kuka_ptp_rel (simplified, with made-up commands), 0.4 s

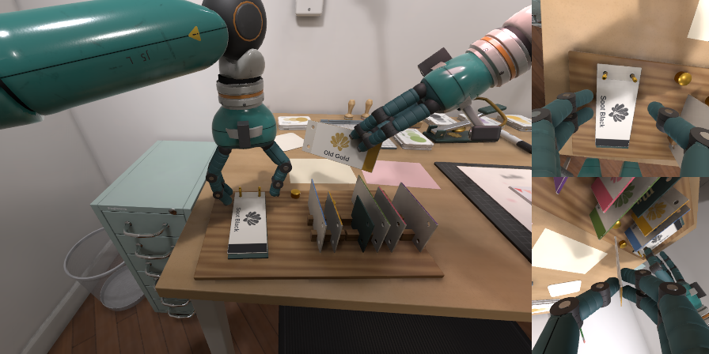R joints 42 53 -23 99 -92 66 77, 514 -163 136, 22 67 -71, -74 58 33, 0, tips 0 -8 145, 12 7 147, -12 8 147. L joints 68 21 -48 79 -125 98 -28, 492 19 50, -2 -4 -100, 6 -100 4, 63, tips 0 41 145, 12 -39 147, -12 -40 147. Torso joints 462. Base. Head -1 35. Camera 195 -2 285, 82 -1 -57, -2 -100 0

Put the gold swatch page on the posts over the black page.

R: PTP_REL {A1 -10.53, A2 -2.36, A3 2.14, A4 13.98, A5 -9.64, A6 -9.47, A7 30.57}
L: PTP_REL {A1 -16.72, A2 3.00, A3 15.75, A4 21.95, A5 -3.17, A6 -21.56, A7 9.21}
L: GRIP(65.2)
